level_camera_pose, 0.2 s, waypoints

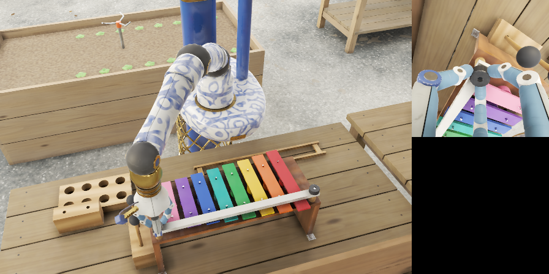R -153 821 565, 0 100 0, -25 0 97, 24, tips 0 -21 146, 17 10 145, -17 10 145. Base. Camera 1040, -2 67 74, 100 3 0
R462705391500600500475500597024t500500500i500500500m500500500 B500500500

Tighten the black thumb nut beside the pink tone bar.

R462705391500600500475500597025t500499500i501501500m499501500
